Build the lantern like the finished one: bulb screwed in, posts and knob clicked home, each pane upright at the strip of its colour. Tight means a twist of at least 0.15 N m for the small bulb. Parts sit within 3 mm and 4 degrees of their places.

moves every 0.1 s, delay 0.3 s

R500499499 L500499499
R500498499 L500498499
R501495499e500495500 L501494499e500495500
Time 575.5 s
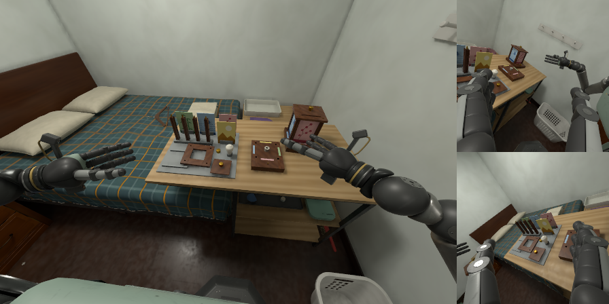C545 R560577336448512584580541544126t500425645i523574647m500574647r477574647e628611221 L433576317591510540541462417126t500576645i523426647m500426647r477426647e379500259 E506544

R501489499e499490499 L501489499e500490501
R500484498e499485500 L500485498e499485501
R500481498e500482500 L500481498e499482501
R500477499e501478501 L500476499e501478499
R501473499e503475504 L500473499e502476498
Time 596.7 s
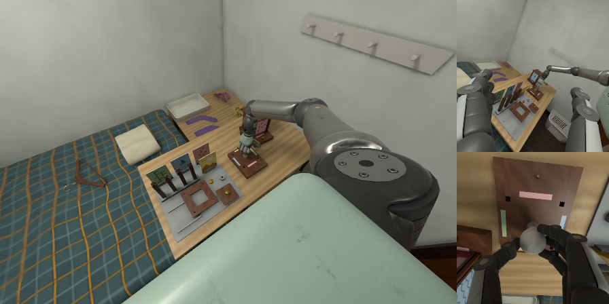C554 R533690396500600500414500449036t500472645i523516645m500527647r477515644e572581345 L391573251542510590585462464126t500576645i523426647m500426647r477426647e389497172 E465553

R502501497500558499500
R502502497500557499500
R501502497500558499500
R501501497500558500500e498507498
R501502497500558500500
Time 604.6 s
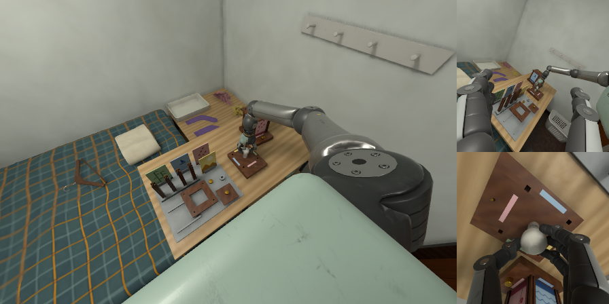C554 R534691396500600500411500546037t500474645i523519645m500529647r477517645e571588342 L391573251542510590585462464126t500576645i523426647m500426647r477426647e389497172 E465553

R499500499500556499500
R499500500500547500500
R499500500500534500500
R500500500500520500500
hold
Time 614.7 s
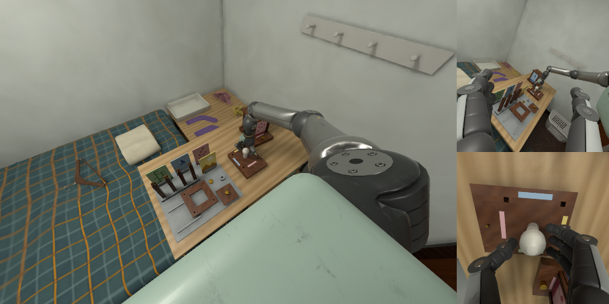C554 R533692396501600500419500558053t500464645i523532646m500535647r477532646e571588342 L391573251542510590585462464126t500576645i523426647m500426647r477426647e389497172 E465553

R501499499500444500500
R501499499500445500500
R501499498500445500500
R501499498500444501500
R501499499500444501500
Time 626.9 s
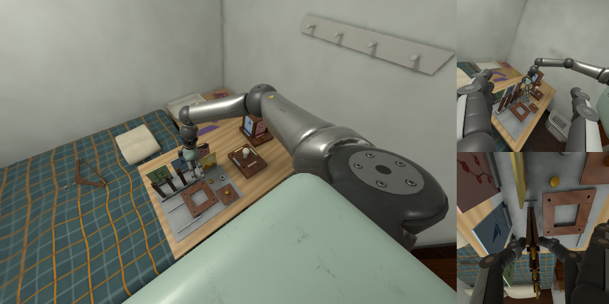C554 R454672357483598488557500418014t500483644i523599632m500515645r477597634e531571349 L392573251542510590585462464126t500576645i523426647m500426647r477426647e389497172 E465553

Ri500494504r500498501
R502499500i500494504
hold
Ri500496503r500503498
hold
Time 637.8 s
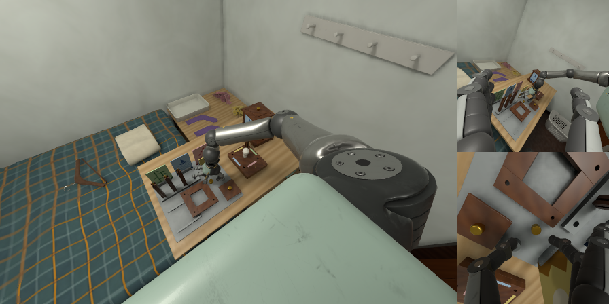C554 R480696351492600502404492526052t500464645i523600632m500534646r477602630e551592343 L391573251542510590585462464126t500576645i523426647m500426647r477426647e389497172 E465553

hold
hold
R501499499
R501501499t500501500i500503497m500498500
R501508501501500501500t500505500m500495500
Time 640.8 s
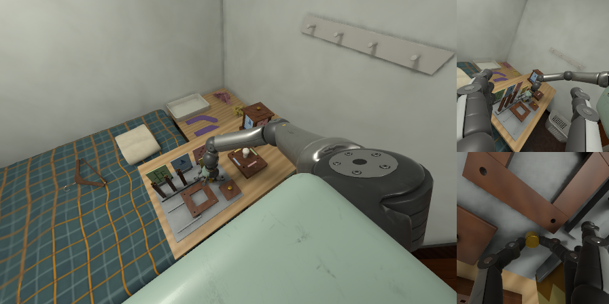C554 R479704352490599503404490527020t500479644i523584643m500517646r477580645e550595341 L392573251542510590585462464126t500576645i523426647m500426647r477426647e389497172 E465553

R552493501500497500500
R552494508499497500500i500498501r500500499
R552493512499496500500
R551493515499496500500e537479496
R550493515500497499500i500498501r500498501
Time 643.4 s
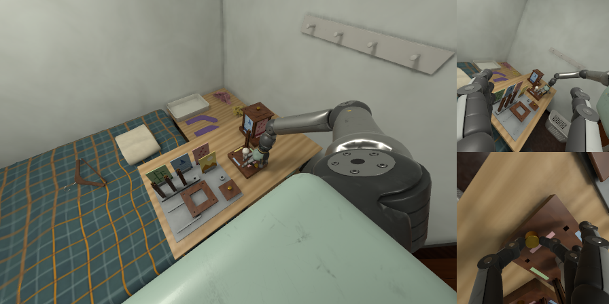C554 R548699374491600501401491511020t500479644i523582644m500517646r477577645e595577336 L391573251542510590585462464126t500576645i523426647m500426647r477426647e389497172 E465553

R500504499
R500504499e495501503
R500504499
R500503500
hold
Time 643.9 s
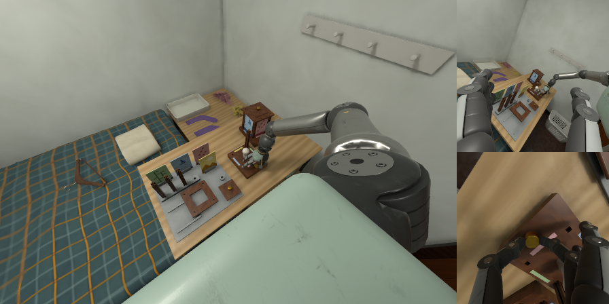C554 R548702374491600502401491511020t500479644i523582644m500517646r477577645e593578336 L391573251542510590585462464126t500576645i523426647m500426647r477426647e389497172 E465553

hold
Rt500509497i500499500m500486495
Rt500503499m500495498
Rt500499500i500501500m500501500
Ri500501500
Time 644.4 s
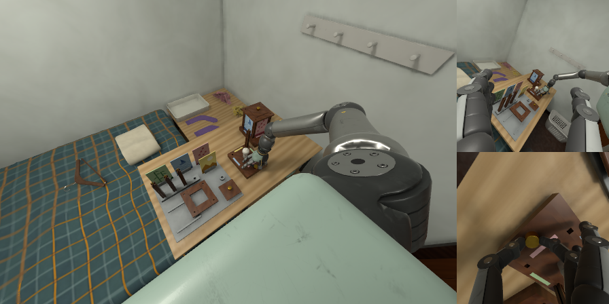C554 R548703374491600502401491511020t500479644i523581644m500517646r477577645e593578337 L391573251542510590585462464126t500576645i523426647m500426647r477426647e389497172 E465553

Rt500499500
Rt500499500m500501500
Rt500497500m500502500
Rt500496500m500503500
hold
Rt500499500i500508495m500503500r500511495
R500498499i500511493r500516491
R500493500i500512492r500515491
R500488500i500512492r500511492
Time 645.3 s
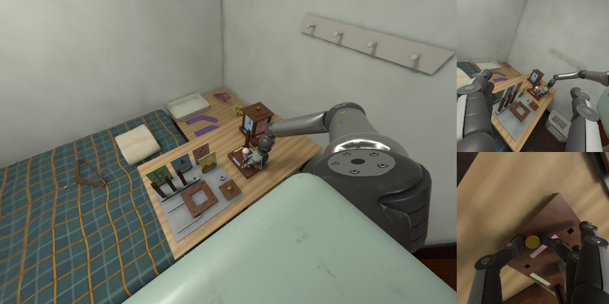C554 R548703374491600502401491511029t500475645i523582644m500522646r477577645e593578336 L391573251542510590585462464126t500576645i523426647m500426647r477426647e389497172 E465553

R501489500i500511492r500511491
R500493499i500508493r500509493
R500496499
Ri500503498
Ri500502498r500501499
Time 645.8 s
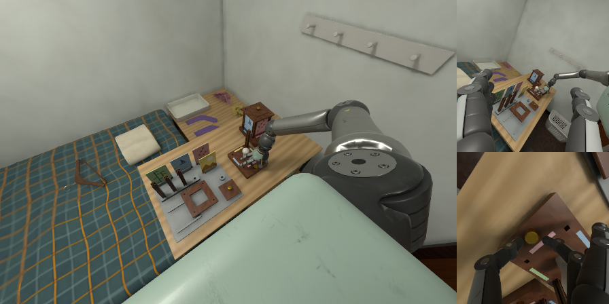C554 R548699375491600502401491511031t500475645i523600632m500524646r477597633e594576336 L391573251542510590585462464126t500576645i523426647m500426647r477426647e389497172 E465553

Ri500504496
Rt500501500i500502498m500499500
R501498499t500504500m500495500
hold
R500498499t500504500
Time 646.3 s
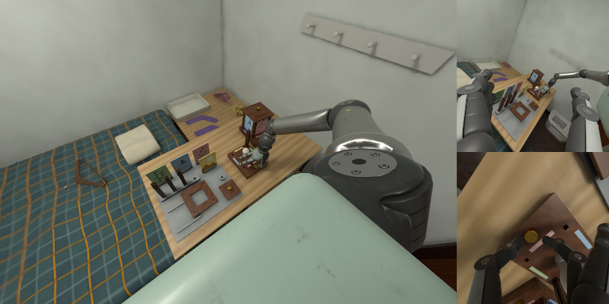C554 R548699375491600502401491511031t500475645i523601630m500524646r477602630e595576336 L391573251542510590585462464126t500576645i523426647m500426647r477426647e389497172 E465553

R500499499t500504500m500495500
R500501500t500504500
R501504499t500504500m500496500
R501505499t500504500m500495500
R501505499t500504500
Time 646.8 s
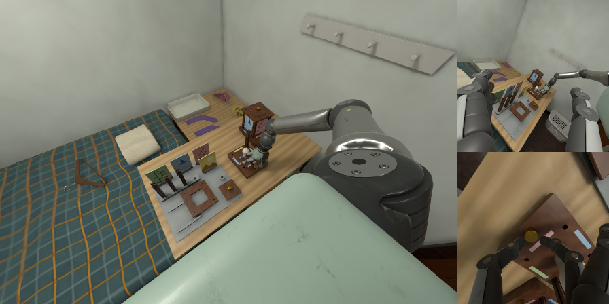C554 R548698375491600502401491511020t500480645i523603629m500518646r477602629e595576336 L391573251542510590585462464126t500576645i523426647m500426647r477426647e389497172 E465553

R500505499t500504500m500495500
R500505499t500501500m500495500
R500507499t500499500
R500510499m500495500
R501512498m500495500
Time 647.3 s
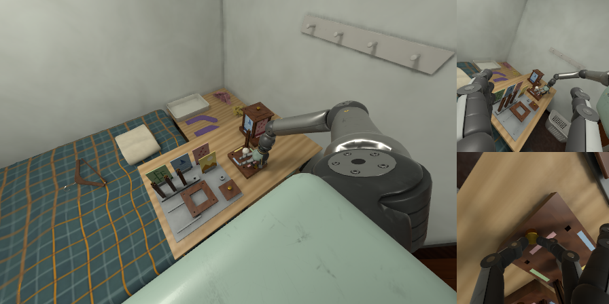C554 R548701375491600502401491511011t500484645i523603629m500513647r477602629e594577336 L391573251542510590585462464126t500576645i523426647m500426647r477426647e389497172 E465553

R501513498t500499500m500495500
R502515499
R502501501500500500500t500503499m500495498
R502500500t500505499i500497503m500493498r500497503
Ri500495504r500496504
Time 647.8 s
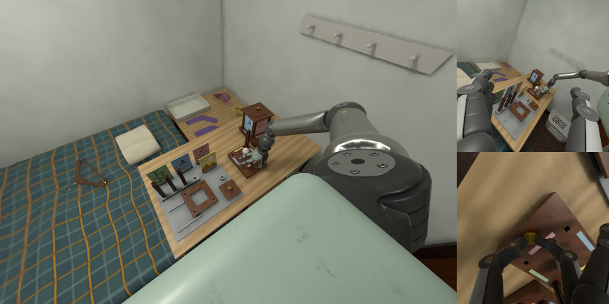C553 R547701376490600503401490511012t500481644i523603629m500510646r477602629e593578338 L391573252542509590585462464126t500576645i523426647m500426647r477426647e389498173 E465553

Ri500494505m500493497r500494505
R502502499500500500500t500505499i500496503m500492497r500497503
Rt500506499i500495503m500490496
R502502498i500496503m500490496r500499501
R501501498t500499500i500500501m500498498r500500499
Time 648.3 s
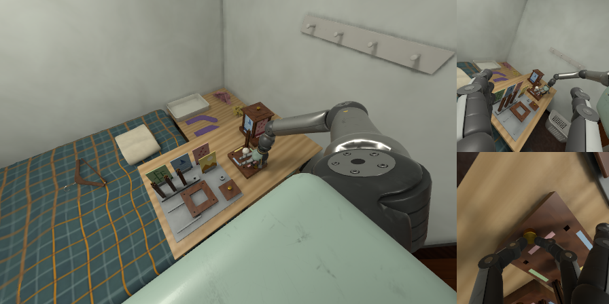C554 R547701375490600502401490511010t500482644i523598633m500510646r477598633e594577336 L391573251542510590585462464126t500576645i523426647m500426647r477426647e389497172 E465553

R501500498t500490501i500505496m500512500r500503497
Rt500485501i500508494m500520500
R500498498500499500500t500484501m500521501r500507494
R499491498500498500500m500514501
R495484498500495500500t500494500i500501499m500506500r500506495
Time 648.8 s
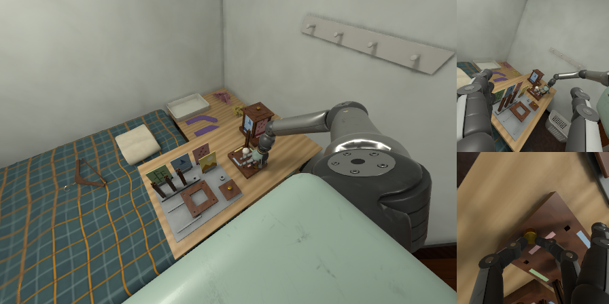C554 R548701375491600502401491511017t500479644i523597634m500514646r477596635e594577336 L391573251542510590585462464126t500576645i523426647m500426647r477426647e389497172 E465553

R485477495501490499500t500498500
R474473492502485499500
R465473490502480499500i500502498
R459475488501476499500
R455476487501474498500
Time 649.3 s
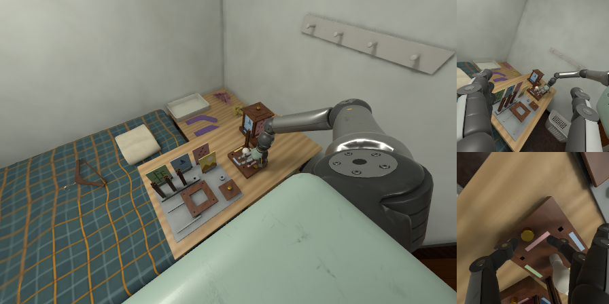C554 R543693373491600502400491499047t500467645i523601631m500531647r477602630e594574337 L391573251542510590585462464126t500576645i523426647m500426647r477426647e389497172 E465553

R455478487502472498500e472497515
R454480487502470498500
R455481487501470499500
R453482487501469499500
R454483487502468498500
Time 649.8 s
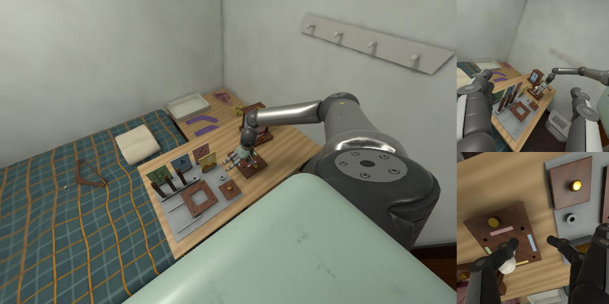C554 R520681367493600502412495453047t500467645i523601631m500532647r477603629e583573344 L391573251542510590585462464126t500576645i523426647m500426647r477426647e389497172 E465553

R454485487501467498500
R453485487501467499500
R454485487501469499500
R453485487501469499500e450491505
R454486487500469498500
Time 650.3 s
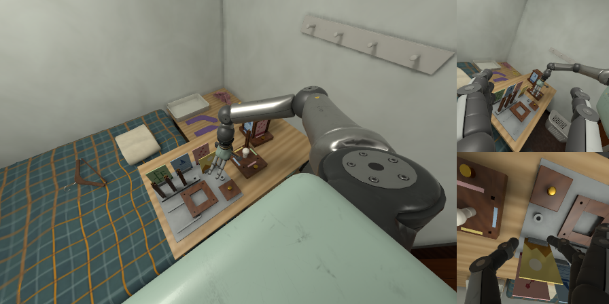C554 R494672361496600501454499411047t500467645i523601631m500532647r477603629e561572350 L391573251542510590585462464126t500576645i523426647m500426647r477426647e389497172 E465553

R454486487500470499500
R453486486500470499500e446483496
R454486487501472499500e446479493
R452485488501474499500
R455489487500477499500
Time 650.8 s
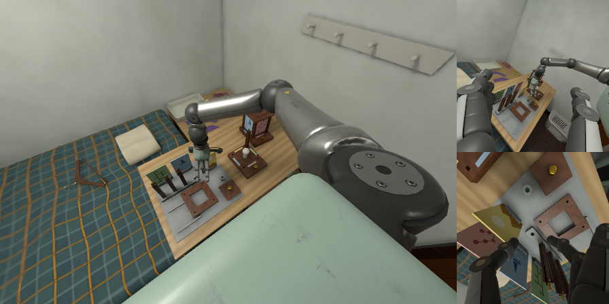C554 R468665354498600500511500401047t500467645i523601631m500532647r477603629e535566351 L392573251542510590585462464126t500576645i523426647m500426647r477426647e389497172 E465553

R460495488499481500500e453488482
R469502491500486500500e462490482
R482507495500492500500
R494511497500497500500
R501507500
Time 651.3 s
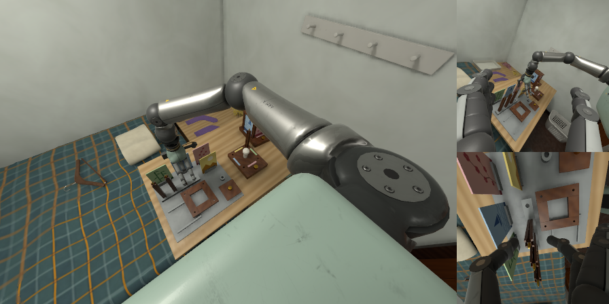C554 R444660348500600499552499415047t500467645i523601631m500532647r477603629e509559343 L392574251542509590585462464126t500576645i523426647m500426647r477426647e390497172 E465553

L503499500
R502499500500500501500
hold
R502502499t500502500i500502498m500498500
R501510499t500505500m500495500
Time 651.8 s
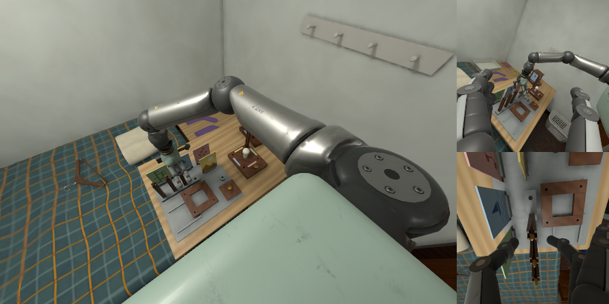C554 R440664347501600500557499418047t500467645i523601631m500532647r477603629e506561341 L392574251542510590585462464126t500576645i523426647m500426647r477426647e389497172 E465553

R501517500t500509500m500491500
R501520500500500501500t500511500i500502498m500489500
R501518500t500512500m500488500
R502510499t500512500m500488500
Rt500505499i500502498m500493498
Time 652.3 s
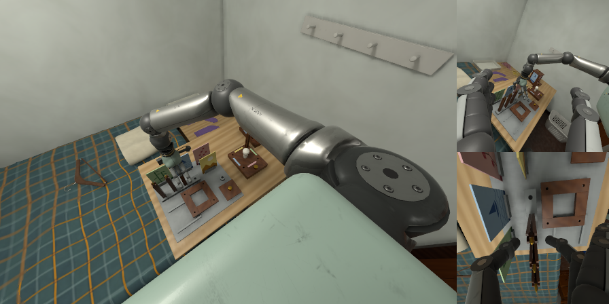C554 R440669347500600499557499418037t500472645i523601631m500526647r477603629e506565340 L392574251542510590585462464126t500576645i523426647m500426647r477426647e389497172 E465553

R502499500t500518493i500499500m500474488r500497502
Rt500530483i500497502m500457471r500495504
Rt500537476i500495504m500451460r500493505
Rt500536477i500495504r500494505
Ri500496503m500451461r500494505
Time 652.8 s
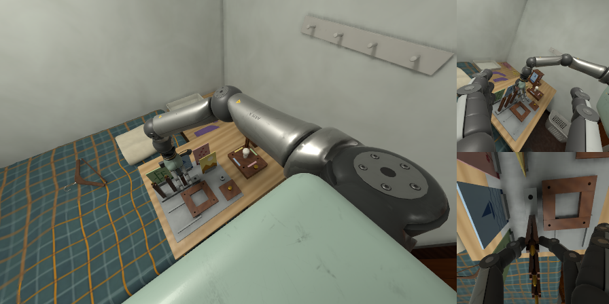C554 R440673347500600500557500418014t500482644i523598633m500514645r477601631e505567340 L392574251542510590585462464126t500576645i523426647m500426647r477426647e389497172 E465553

Rr500493505
Ri500498501r500493504
Ri500498501r500493504
R501493500r500493504
R502484500i500497502r500493504
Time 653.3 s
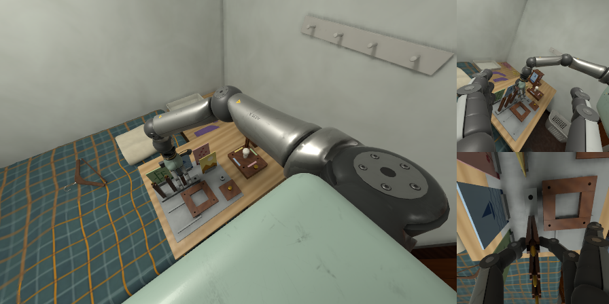C554 R440673347500600499557500418012t500484643i523591639m500514645r477592638e505567340 L392574251542510590585462464126t500576645i523426647m500426647r477426647e389497172 E465553

R511478501i500495503r500493504
R525476503
R540480504i500498501m500451460r500496502
R551488506i500498501r500497501
R556495507499500500500
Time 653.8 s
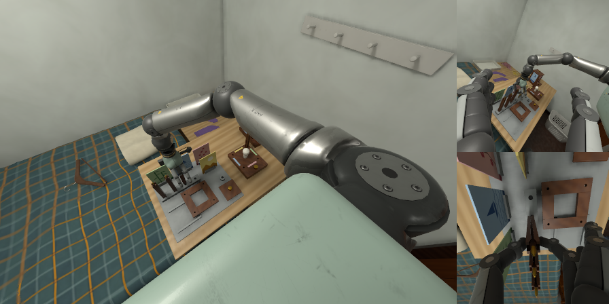C554 R443666348500600500557500418012t500484643i523586642m500514645r477582644e512562344 L392574251542509590585462464126t500576645i523426647m500426647r477426647e390497172 E465553

R556497508
R554498509499500499500
R553498512e546493506
R553498514e545493504
R553498516e546494501
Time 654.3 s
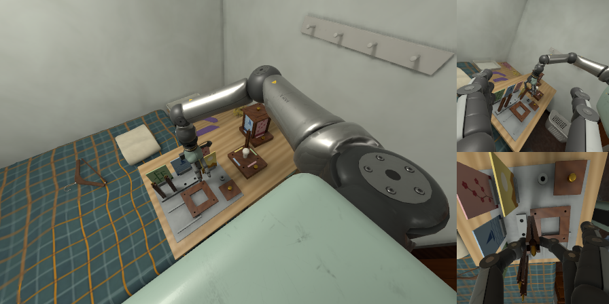C554 R470662351499600499557500417012t500484643i523584643m500514645r477578645e539558352 L392574251542510590585462464126t500576645i523426647m500426647r477426647e389498172 E465553

R553499518499500499500e544496498
R553497520e544495495
R552499520e541496493
R551498522
R549498524499500499500
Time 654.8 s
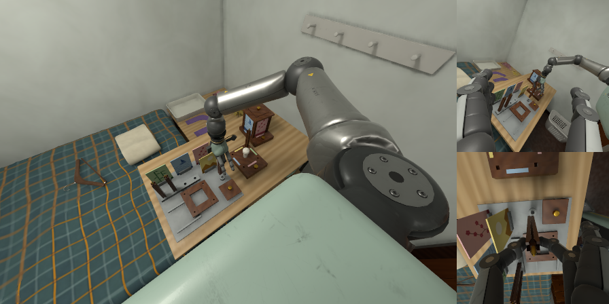C554 R498660360500600499557499418012t500484643i523584643m500514645r477578645e565554352 L392572251542510590585462464126t500576645i523426647m500426647r477426647e390497172 E465553

R548498525
R547498528
R547498529
R546498530
R544499532e511496496
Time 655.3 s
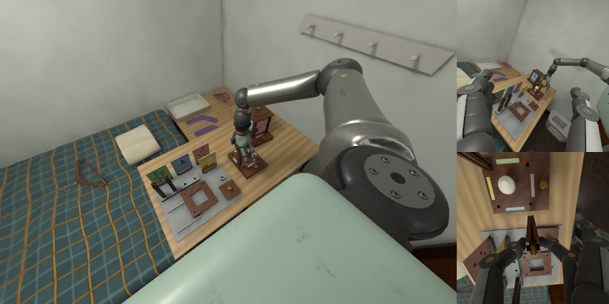C554 R525660372501600497557497418012t500484643i523584643m500514645r477578645e584553346 L391573251542510590585462464126t500576645i523426647m500426647r477426647e389497172 E465553

R540503530
R535507527
R525512517500501499500
R511514508
R503510501
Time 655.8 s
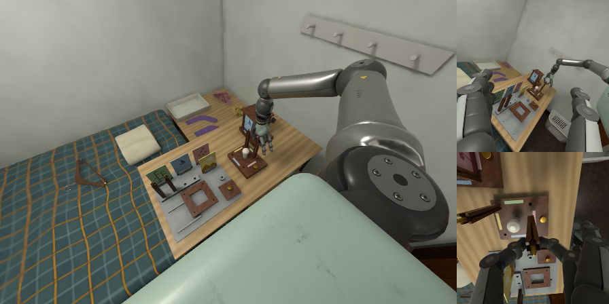C554 R549661389501600497557497418012t500484643i523584643m500514645r477578645e590553343 L391573251542510590585462464126t500576645i523426647m500426647r477426647e388498172 E465553

R500504499
hold
hold
hold
hold
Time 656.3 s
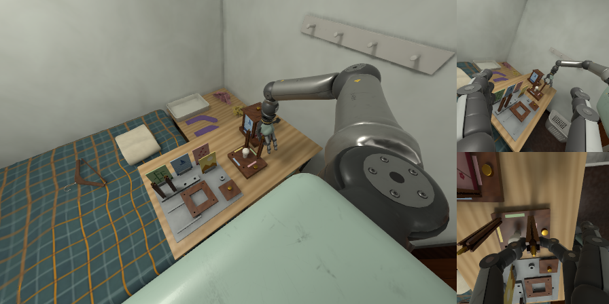C554 R554666392502600497556497417012t500484643i523584643m500514645r477578645e589555343 L391573251542510590585462464126t500576645i523426647m500426647r477426647e389497172 E465553

hold
R500501498500499500500
R500503497
R500504496
R500504497
R500504499
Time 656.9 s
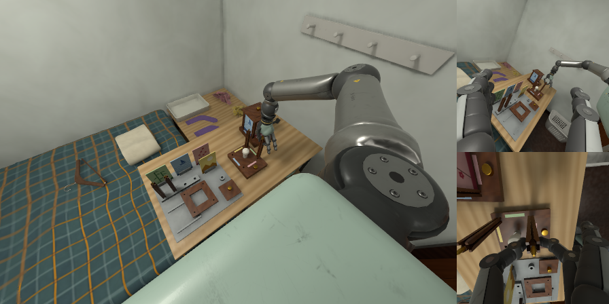C554 R554667392502600497557497418012t500484643i523584643m500514645r477578645e589555343 L391573251542510590585462464126t500576645i523426647m500426647r477426647e389497172 E465553

R500504499
R500504499
R500504499
R501505499
R501504499
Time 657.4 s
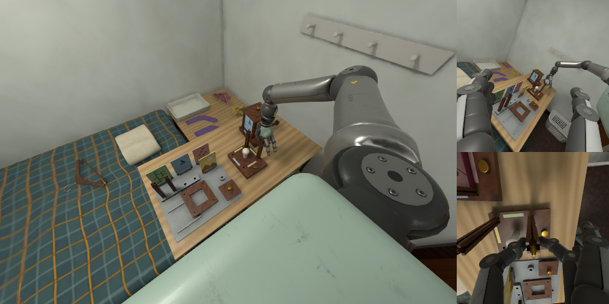C554 R553670391502600497557497418012t500484643i523584643m500514645r477578645e588556344 L391573251542510590585462464126t500576645i523426647m500426647r477426647e389498172 E465553

hold
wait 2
R500502499
R500504499
R501506499t500534479i500498501
R501508499
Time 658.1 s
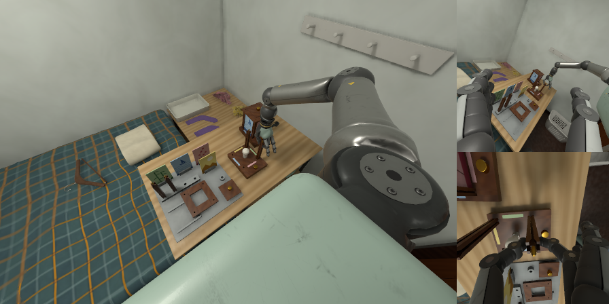C554 R554672392502600497557497418012t500484643i523584643m500514645r477578645e587557344 L391573251542510590585462464126t500576645i523426647m500426647r477426647e389498172 E465553

R502510499
R502512499
R502514499
R502514499
R503513499
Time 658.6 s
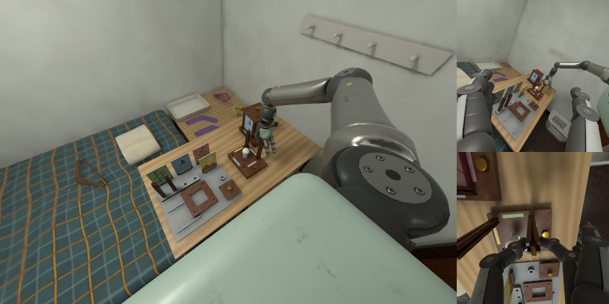C553 R553673393502600498557497418012t500485643i523582644m500515645r477578645e587558346 L391574251542509590585462464126t500576645i523426647m500426647r477426647e389498173 E465553

R503513499
R502512499
hold
R503509499
hold
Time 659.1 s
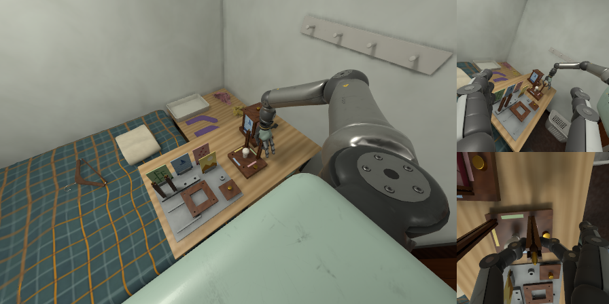C553 R553676393502600498557497418012t500485642i523582644m500515645r477578645e585559346 L391574252542509590585462464126t500576645i523426647m500426647r477426647e389498173 E465553

Rt500532481i500499500m500452464
Rt500517493m500473487
R502507499t500499500i500501500m500499500
R502502499i500501500m500499500
R503494499t500499500m500499500
R498482496t500499500m500499500
R490471491m500500499
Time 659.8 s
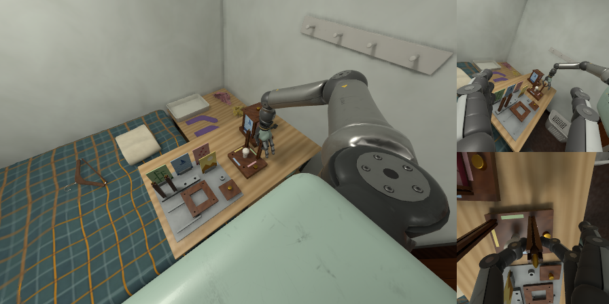C554 R553676392502600497557497418016t500483643i523583644m500517646r477578645e585559345 L391573251542510590585462464126t500576645i523426647m500426647r477426647e389498172 E465553

R479471482499500501500t500495500i500502498m500504499r500503499
R468480473t500488501i500510494m500511500r500513493
R461489469499500502500t500485502i500515490m500514501r500517491e493495505
R459493470499500502500i500516489r500518488
R458495469499500502500t500493501i500510493r500512491
